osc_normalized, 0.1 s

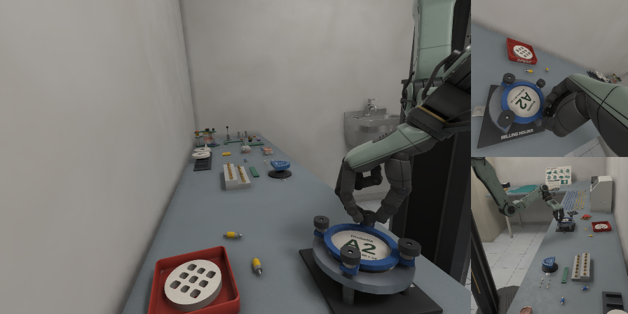R 553 141 95, 0 0 -100, 50 -86 0, 15, tips 17 39 148, 31 73 150, 8 73 150, -14 52 68. Camera 929 355 317, -44 -86 -25, -88 48 -8

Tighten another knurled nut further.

[0.004, 0.004, 0.006, 0.000, -0.003, -0.054, 0.99, 0.000, 0.000, 0.000, 0.000, 0.000, 0.000, 0.000, 0.000, 0.000, 0.000, 0.000, 0.000]
